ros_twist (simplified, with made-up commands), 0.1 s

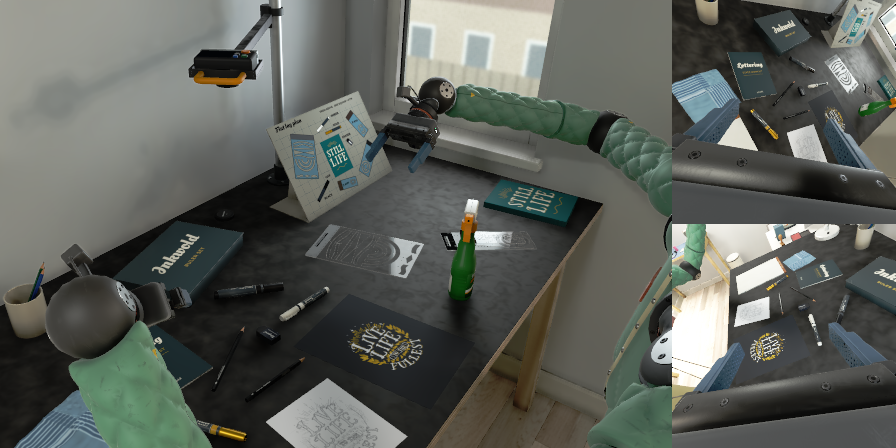R 711 -235 326, 15 84 -52, 97 -23 -9, 110. L 773 465 345, 41 -67 -62, -68 -68 28, 110. Base. Camera 219 926 882, 41 -76 -50, -88 -48 1

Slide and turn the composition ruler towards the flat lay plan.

right_twist: {linear: {x: 0.004, y: 0.004, z: -0.002}, angular: {x: 0.00, y: 0.00, z: 0.00}}
right_gripper: {position: 0.110}
left_twist: {linear: {x: 0.007, y: 0.005, z: -0.002}, angular: {x: 0.00, y: 0.00, z: 0.00}}
left_gripper: {position: 0.110}
cmd_vel: {linear: {x: 0.124, y: 0.070}, angular: {z: 0.00}}
